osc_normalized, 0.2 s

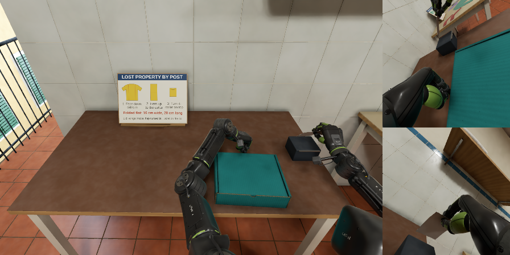R 766 -12 996, 80 32 -50, 47 18 87, 0, tips 15 42 124, 21 51 126, 5 54 126, -12 48 120, -28 49 109. L 657 270 866, 7 -6 -100, -73 68 -9, 0, tips 11 -47 119, 19 -47 124, 2 -49 124, -13 -51 122, -27 -53 109. Base. Camera -127 211 1572, 74 31 -60, 39 -92 -1

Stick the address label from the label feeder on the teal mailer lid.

[-0.027, 0.008, 0.011, 0.000, 0.000, 0.000, 1.00, 0.000, 0.000, 0.000, 0.000, 0.000, 0.000, 0.000, 0.000, 0.000, 0.000, 0.000, 0.000, 0.000, 0.000, 0.000, 0.000, 0.000, 0.000, 0.000, 0.000, 0.000, 1.00, -0.017, 0.097, 0.055, 0.010, -0.054, 0.034, 0.000, -0.036, 0.019, 0.000, 0.000, 0.000, 0.000, 0.000, 0.000, 0.000, 0.000, 0.000]
